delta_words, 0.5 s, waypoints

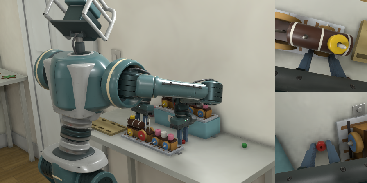R 165 748 1665, 0 100 -1, -74 -1 -67, 27. L -30 724 1797, -19 96 -18, -67 0 74, 38. Base. Camera 762, -2 29 96, 100 6 0

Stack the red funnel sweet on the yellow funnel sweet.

R down 1 tipaway 0 close 6 L left 1 near 2 tipaway 0 close 2 B500500500
